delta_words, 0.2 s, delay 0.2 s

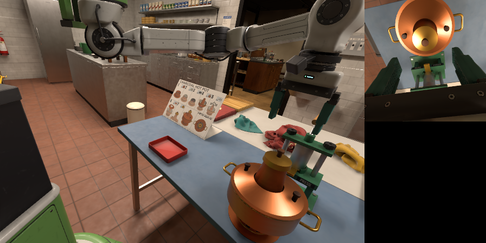R 288 154 366, 0 100 0, -67 0 74, 88. Base. Camera 525, 4 44 90, 100 -8 0

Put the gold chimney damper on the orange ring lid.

R left 1 down 1 tipaway 0 open 6 B500500500
